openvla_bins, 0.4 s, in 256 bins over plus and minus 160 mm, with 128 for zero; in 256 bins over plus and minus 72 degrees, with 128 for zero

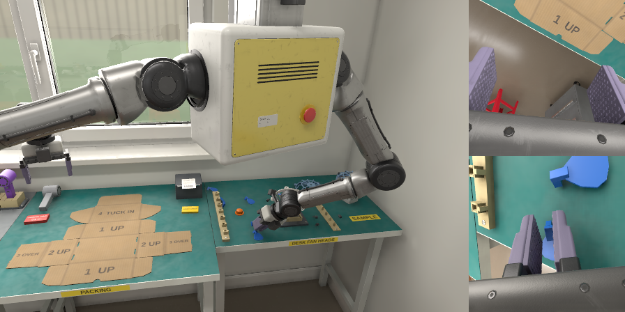R 93 267 1218, -61 57 55, 77 27 58, 15. L -536 51 916, -3 91 41, 87 -18 46, 94. Base. Camera 1540, 3 -91 -41

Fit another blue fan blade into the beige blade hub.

123 132 132 128 128 128 40 128 128 128 128 128 128 255 128 128 128
